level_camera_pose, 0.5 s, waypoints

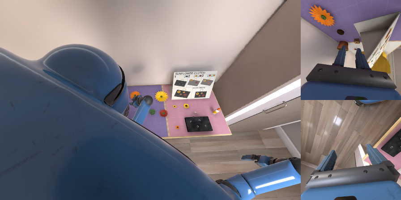R 618 719 -37, 0 100 0, -71 0 71, 94. L -163 770 426, -65 69 33, -45 1 -89, 32. Base. Head 45 60. Camera 954, 0 87 50, 100 0 0
R654680241500600500429500571094 L459692357435569533455501411032 B500500500 E500500

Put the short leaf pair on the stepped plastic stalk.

L463715314449582525456500410032
